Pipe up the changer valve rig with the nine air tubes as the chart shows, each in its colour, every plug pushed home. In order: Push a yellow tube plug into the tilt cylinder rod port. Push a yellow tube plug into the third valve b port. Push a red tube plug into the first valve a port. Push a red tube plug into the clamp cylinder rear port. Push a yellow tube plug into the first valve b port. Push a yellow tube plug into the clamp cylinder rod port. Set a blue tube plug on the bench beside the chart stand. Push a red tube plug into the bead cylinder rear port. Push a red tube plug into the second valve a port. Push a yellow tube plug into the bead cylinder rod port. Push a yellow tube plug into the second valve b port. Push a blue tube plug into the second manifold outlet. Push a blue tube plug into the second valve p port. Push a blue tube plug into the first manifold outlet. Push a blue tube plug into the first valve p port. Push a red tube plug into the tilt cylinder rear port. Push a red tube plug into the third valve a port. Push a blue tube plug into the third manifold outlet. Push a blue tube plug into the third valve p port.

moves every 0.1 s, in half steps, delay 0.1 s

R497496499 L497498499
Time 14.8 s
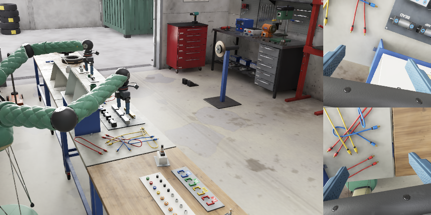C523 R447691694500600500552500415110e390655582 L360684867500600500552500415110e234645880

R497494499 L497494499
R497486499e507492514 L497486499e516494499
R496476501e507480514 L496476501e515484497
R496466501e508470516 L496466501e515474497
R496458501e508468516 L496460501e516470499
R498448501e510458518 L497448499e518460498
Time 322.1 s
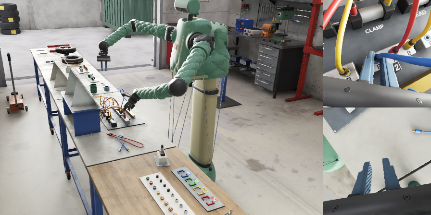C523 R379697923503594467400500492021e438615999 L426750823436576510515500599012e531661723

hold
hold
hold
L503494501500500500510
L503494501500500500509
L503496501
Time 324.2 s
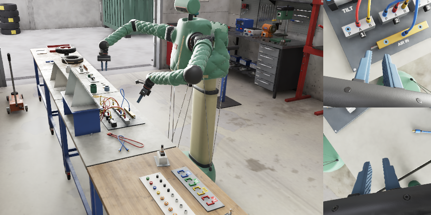C523 R380696923502594467400500492021e438615999 L463723812456589508519501598021e553636710

L535504373488528453500e533420488
L524508361485530452500e514434496
L520510358482532452500e496448498
L511516365479532454500
L500520367476532454500
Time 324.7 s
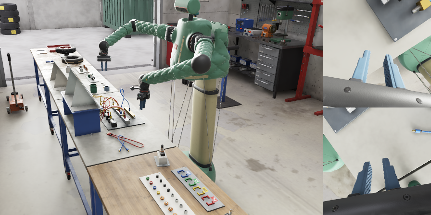C523 R380696923503594467400500492021e438615999 L470725780495600502543500590026e563619707

L492528373473532456500e419480516
Re489500491 L484528376472532459500e421508519
L478530378469530461500e419522519
L476534379468528464500e415524521
Re488502489 L466528385469528468500e420534525
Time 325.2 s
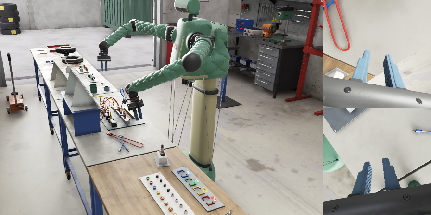C523 R380696923503594467400500492021e439615999 L466733746531591472568500574026e545617711

L460532394470524474500e421540526
Re488498489 L451538403473522477500
L442538407475520481500
L440536410476520482500e421548536
L445540414476518485500e434566535
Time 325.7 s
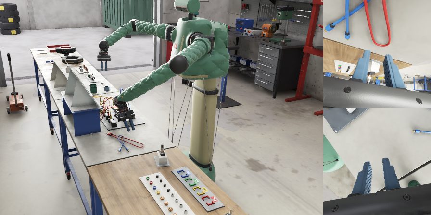C523 R380696923502594467400500492021e439615999 L454741724540576449579499561026e530622716

L451534424478516488500
L460522440482514491500
L478512464
L493504486
L499498496498502501500
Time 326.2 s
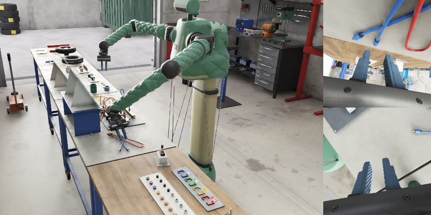C523 R380696923503594467400500492021e439616999 L445748709540565435585500553026e519632722

hold
L504500495500500500496
L512508482500500500500
L522518468e509532499
L529526457e523544494
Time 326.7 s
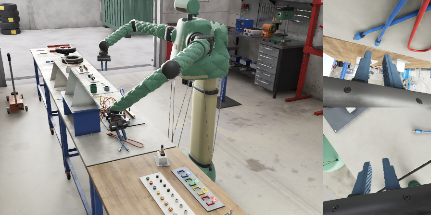C523 R380696923503594467400500492021e439616999 L445749707540564435585500552022e519632722

L531530453500502500500e521542495
L525530462
L517528474
L510526486
L506524494
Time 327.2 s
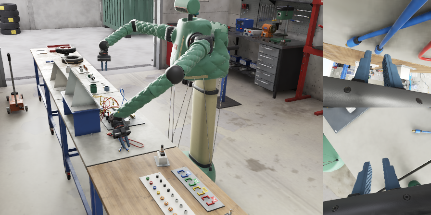C523 R380696923502594467400500492021e439616999 L451757698540564434586500552022e526639720

L503514498
hold
hold
L504498499500500500478
hold
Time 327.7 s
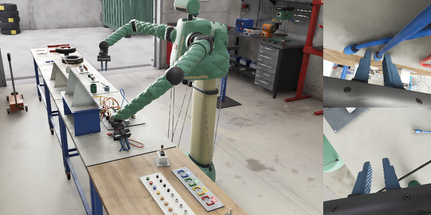C523 R380696923503594467400500492021e439616999 L451760697539564434586500551022e525641720

L502498499
hold
hold
hold
L502474503501500502500
L502450511505500504500
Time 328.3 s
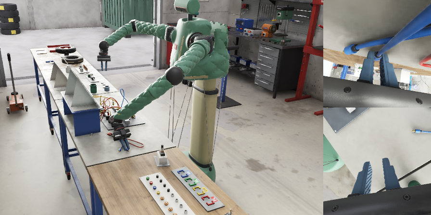C523 R380696923503594467400500492021e439616999 L451760697540564434586500551012e525641720

L502424518512500507500e520458484
L504410524517498510500
L504398531521496513500
L507394539523496513500
L507388543527496515500e555450478
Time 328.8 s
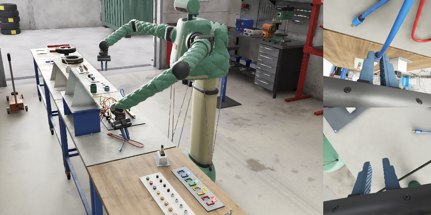C523 R380696923502594467400500492021e439616999 L451742702535573442585501552012e536630714

Re486494486 L509386545528494517500e559452480
L510390544528494517500e558458483
L511390545528492517500
L515396543526490517500
L519394543527488518500
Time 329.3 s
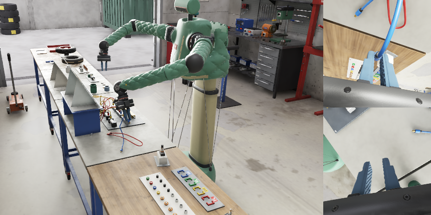C523 R380696923502594467400500492021e439615999 L453711715524590464583500556012e558616707

L521398542527488518500e555476492
L521404539524488518500e552476494
L516414535521490517500
L515432529518490512500
L508460516512494507500
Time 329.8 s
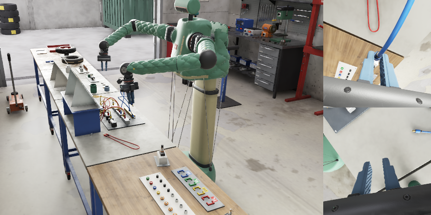C523 R380696923503594467400500492021e439615999 L457689724513598483577501564012e572611706

L505484504
hold
L503498501
hold
hold
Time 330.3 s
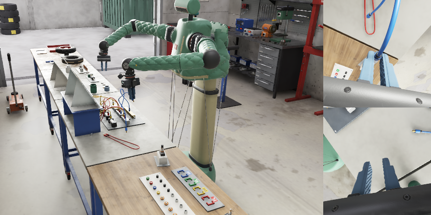C523 R380696923503594467400500492021e438615999 L458684726510599489575500566012e576611706

hold
L504496502
hold
L503498501
hold
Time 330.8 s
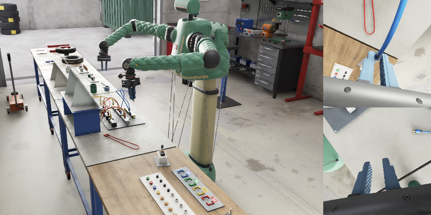C523 R380696923502594467400500492021e439615999 L458684726510599488575500566012e576611706

hold
hold
hold
hold
hold
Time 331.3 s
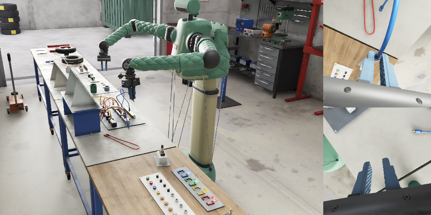C523 R380696923502594467400500492021e439615999 L458684726510599488575500566012e576611706

hold
hold
hold
hold
L511514531504492507500
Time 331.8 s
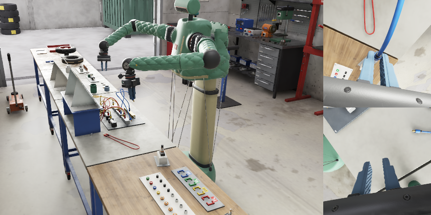C523 R380696923502594467400500492021e439615999 L458684726510599488575500566012e576611706

L522532565509486510500
L532550594514478514500
L535556606517474518500e514524500
L536562618518472519500
L535562621517472522500
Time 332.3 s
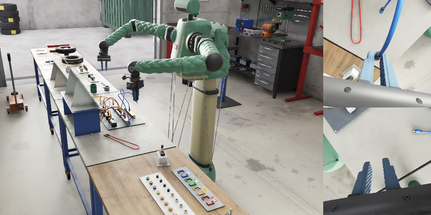C523 R380696923502594467400500492021e439615999 L463693743502600497565501576012e581615705

L537564620517472522500
L535562616516472523500
L532562616514472524500e497532502
L529560615512474525500
L517556611512480525500
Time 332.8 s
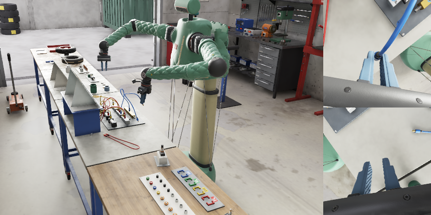C523 R380696923502594467400500492021e438615999 L472711776479597509542501591012e586625705

L503554609513484527500
L487550605513490530500
L478546599512494533500
L473546600511496534500e442576515
L471546597510494532500
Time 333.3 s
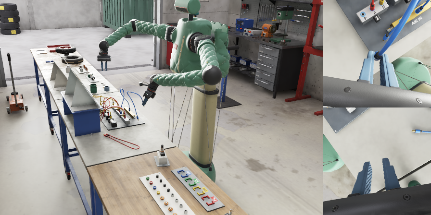C523 R380696923503594467400500492021e438615999 L471724801457589514532500595012e579638707

L460550587509490528500
L450556572506486523500
L435558551502484513500
L429556534500484507500e416572540
L436542516499488503500
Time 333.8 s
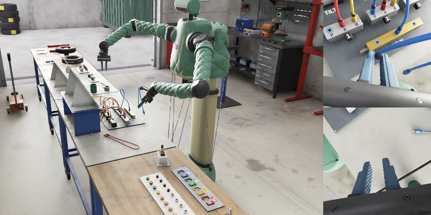C523 R380696923502594467400500492021e438615999 L459738822438578514523500597012e563662714

L455528509
L477512501
hold
hold
hold
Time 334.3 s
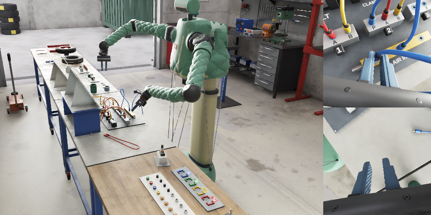C523 R380696923503594467400500492021e438615999 L449745825437577511518501598012e553669719

hold
hold
L501498497
L499498496
hold
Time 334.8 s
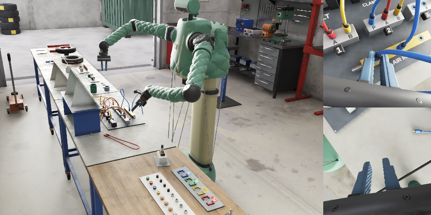C523 R380696923503594467400500492021e438615999 L448745824437577511518501598012e553669719

hold
hold
L506508501
L506516501501500502500
L506522501
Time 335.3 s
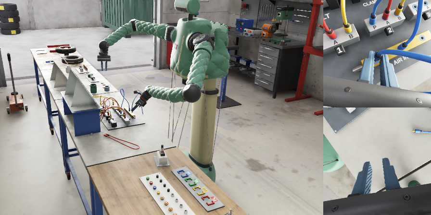C523 R380696923502594467400500492021e438615999 L449747824437577511518501598012e553670719

L504518499
L503510501
hold
hold
L502510499
L502522499
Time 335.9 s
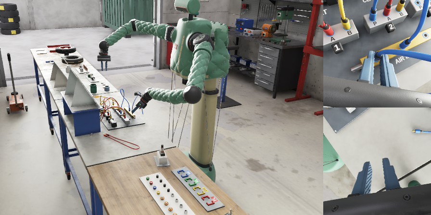C523 R380696923502594467400500492021e438615999 L449749824436576511518501598012e554672720

L502534499501500497500e483506507
L500542500500500493500e477508508
L500542500
L500532500
L502516499499500496500
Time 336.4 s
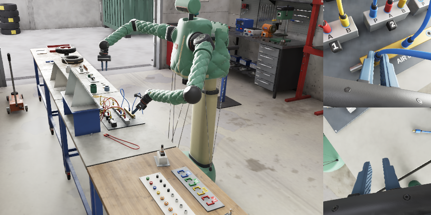C523 R380696923502594467400500492021e438615999 L449752824436576511518500598012e554672720

L504502499501500497500
L504494499
L504492499
L504490499500500500500
hold
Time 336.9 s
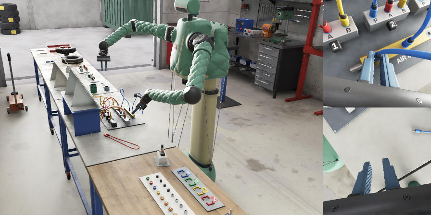C523 R379696923503594467400500492021e438615999 L449752824437577512518500598012e554672720

hold
hold
hold
L504492499498500501510
L504492499498500501509
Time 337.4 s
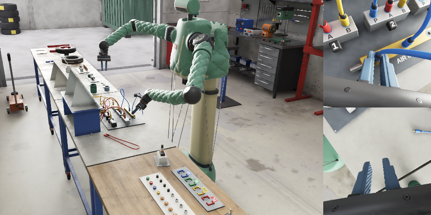C523 R380696923502594467400500492021e438615999 L449752824437577512518500598012e554672720

hold
L504496499501500502500
L502498499
L503496498
L506490498
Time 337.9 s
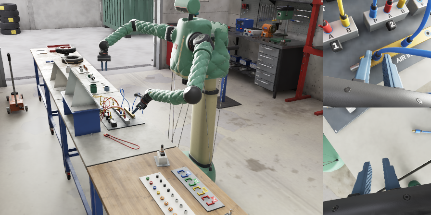C523 R380696923502594467400500492021e438615999 L449751824436576512518500598021e554672720

L516478499
L527462497e507476488
L538444492
L547434495500498500500
L560440500497492499500
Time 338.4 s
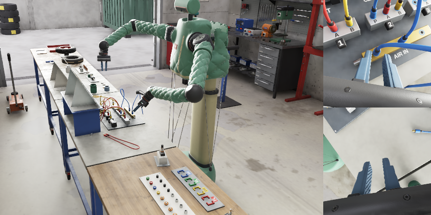C523 R380696923503594467400500492021e438615999 L453744824436576512518500598021e558668717

L574460510493482500505e519508499
L587494521489472502500e507544517
L587522533487464502500
L575542544487462502500
L553550554488462501500
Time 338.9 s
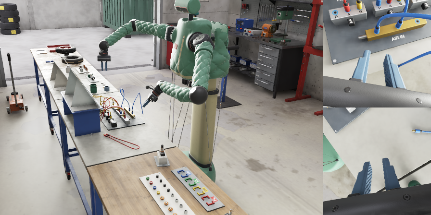C523 R380696923502594467400500492021e438615999 L474739828435576492497508600026e562680722

L529560560488466501500e438614583
L510562565490470499500e429606591
L499560566490472499500e434598595
L498558564492474498500e445592597
L498548554492478498500e458572584
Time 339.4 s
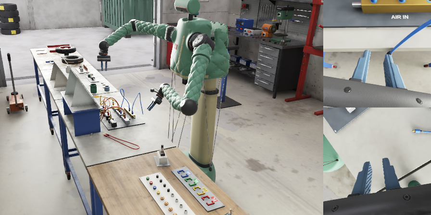C523 R380696923503594467400500492021e438615999 L478754844441574467469517594026e547707745

L499536542494484499500
L500518522497492499500
hold
hold
hold
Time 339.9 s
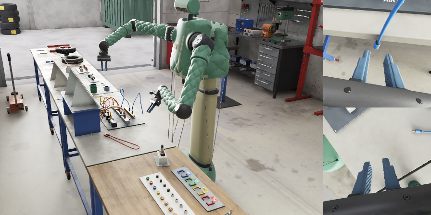C523 R380696923502594467400500492021e438615999 L478761851446573459460521589026e544714754

L492514491502496489497
L479530483504490478497
L473538477506490477500
L474538476505492479500e489498502
L481532479e492496498
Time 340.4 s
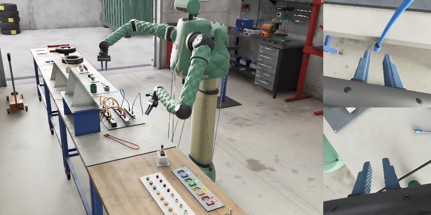C523 R380696923503594467400500492021e438615999 L474766849456580459459523588023e544715755

L487522485502498496500e494496499
L497512492
L501502497
hold
L502498499500500500477
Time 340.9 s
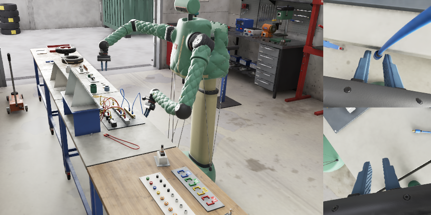C523 R380696923502594467400500492021e438615999 L471772846462583459458524588023e544714754

hold
hold
hold
hold
hold
L508488502511508505500
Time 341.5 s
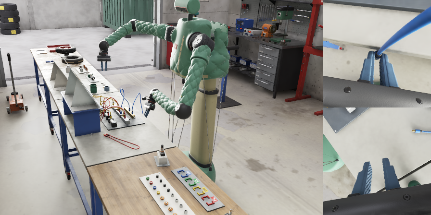C523 R380696923503594467400500492021e438615999 L471772845462583459458524588011e544714754

L516476502524514510500
L523454494529520512500e549454436
L524434486528522510500e547440427
L517412472521520503500e536430428
L509402456512518499500e525422430
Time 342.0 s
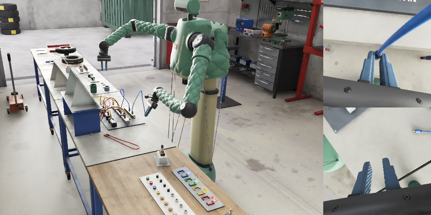C523 R380696923502594467400500492021e438615999 L475761844452586482470503595011e555703739

L496406433504518499500e529408425
L490424413501522504500e544396422
L480440391498526508500e568384418
L473454378498528511500e582384425
L462464379499526513500e576394441
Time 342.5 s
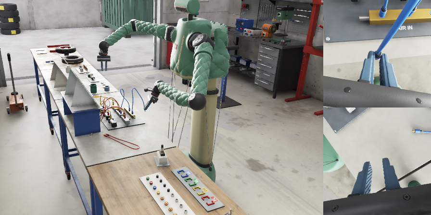C523 R380696923503594467400500492021e438615999 L472742823447585494489501599011e570676719

L451474391502522513500e558416461
L426486405502514513500e523444477
L409498422501508512500e489472491
L403512442501502509500e462498501
L412520458500500507500e452512508
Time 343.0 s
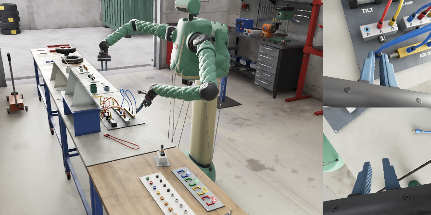C523 R380696923502594467400500492021e438615999 L454738798438579502504500600011e575663713

L436524480501500504500e456520510
L458522492e463518510
L484512498e476512507
L497504499e486508504
Le491502501
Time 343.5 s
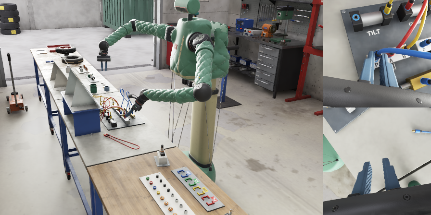C523 R380696923503594467400500492021e438615999 L441744794437577503504499600011e569666715

hold
hold
L502506499
L502512499
L503512501
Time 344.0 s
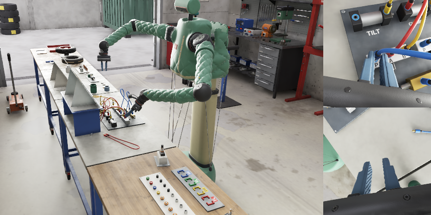C523 R380696923503594467400500492021e438615999 L441745794437577503504499600011e569667715

L503508501
L504510499
L503514498
L502510499
hold
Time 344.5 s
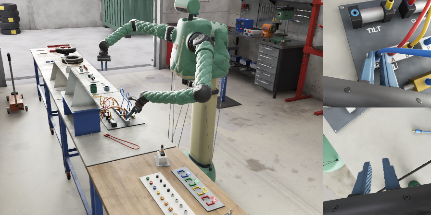C523 R380696923502594467400500492021e438615999 L441748794437577503504499600011e569668716

hold
L502512499
L502522499502498499500
L500536500501498497500
L500544500501500494500
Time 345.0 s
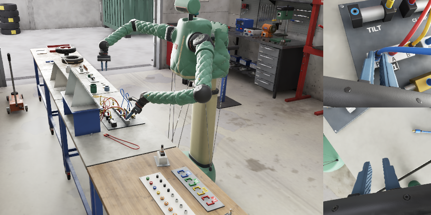C523 R380696923503594467400500492021e438615999 L441749794436577503503499600011e569669716

L502546499
L502540499
L502520499500500493500
L503500501501500494500e486492497
L503494501502500496500e486490497
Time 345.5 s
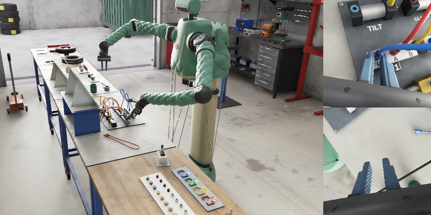C523 R380696923503594467400500492021e438615999 L441751794435576503503499600012e569671717

L503490501502500499500
hold
hold
hold
hold
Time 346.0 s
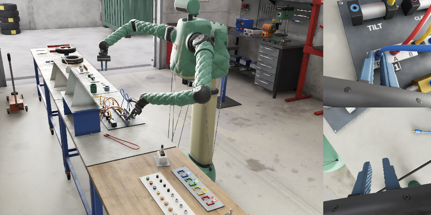C523 R380696923502594467400500492021e439615999 L441751794437577503503499600012e569669716

L503490501500500500510
L503490501500500500509
hold
hold
hold
